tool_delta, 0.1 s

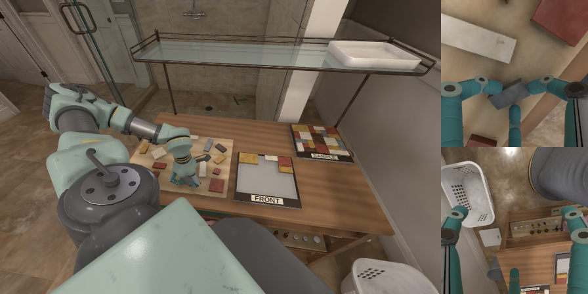R 431 387 -42, 0 100 0, -68 0 73, 142, tips 0 -82 147, 71 41 147, -71 41 147. L -134 600 382, 0 100 0, 76 0 -65, 39, tips 0 27 133, 24 -14 133, -24 -13 133. Base. Head 47 46. Camera 622, 0 72 70, 100 0 0

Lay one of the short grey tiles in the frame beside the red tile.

R500500500500500500500 L500500500500500500494t500496500i496502500m504502500 B500500500
